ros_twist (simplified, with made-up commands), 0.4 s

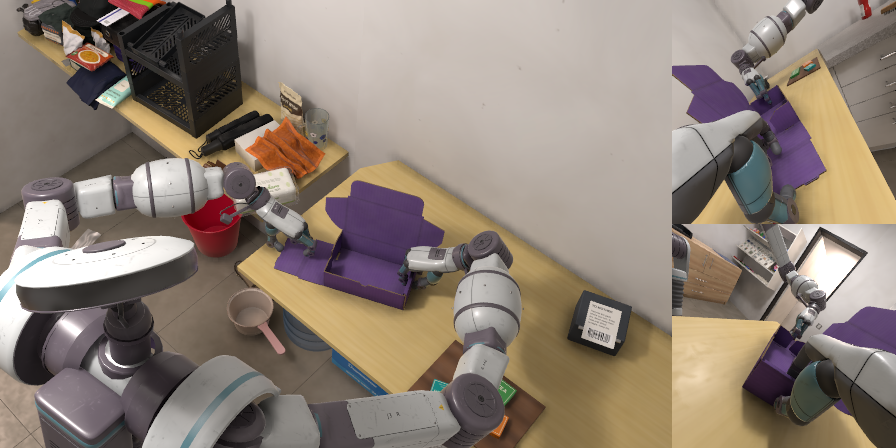R 732 -172 937, -2 26 -96, -25 93 26, 0, tips 22 43 153, 25 69 153, 9 57 76. L 650 137 913, 6 -18 -98, -26 95 -19, 35, tips 23 -20 139, 23 -97 141, 8 -54 93. Base. Camera -294 -599 2486, 53 34 -77, 57 -82 3

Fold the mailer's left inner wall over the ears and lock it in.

right_twist: {linear: {x: 0.000, y: 0.000, z: 0.000}, angular: {x: 0.00, y: 0.00, z: 0.00}}
right_gripper: {position: 0.000}
right_thumb: {thumb_x: 0.000, thumb_y: 0.000, thumb_z: 0.000}
right_index: {index_x: 0.000, index_y: 0.000, index_z: 0.000}
right_middle: {middle_x: 0.000, middle_y: 0.000, middle_z: 0.000}
left_twist: {linear: {x: 0.005, y: -0.018, z: 0.015}, angular: {x: 0.00, y: 0.00, z: 0.00}}
left_gripper: {position: 0.036}
left_thumb: {thumb_x: 0.000, thumb_y: 0.000, thumb_z: 0.000}
left_index: {index_x: 0.000, index_y: 0.000, index_z: 0.000}
left_middle: {middle_x: 0.000, middle_y: 0.000, middle_z: 0.000}
cmd_vel: {linear: {x: 0.000, y: 0.000}, angular: {z: 0.002}}
